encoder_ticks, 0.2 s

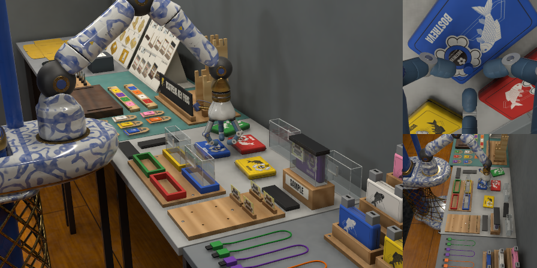R joints -4 47 -16 95 18 41 -30, 554 -62 38, 0 0 -100, 99 16 0, 33, tips 0 -25 132, 21 12 132, -21 12 132. Torso joints 548. Base. Camera -216 -1772 780, 35 87 -35, 92 -39 -4
1998,2580,1866,3132,2253,2510,1708,33,0,-25,132,21,12,132,-21,12,132,548,0,0,2048

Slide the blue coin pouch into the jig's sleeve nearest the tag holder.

1994,2559,1859,3131,2245,2531,1715,33,0,-25,132,21,12,132,-21,12,132,548,0,0,2048
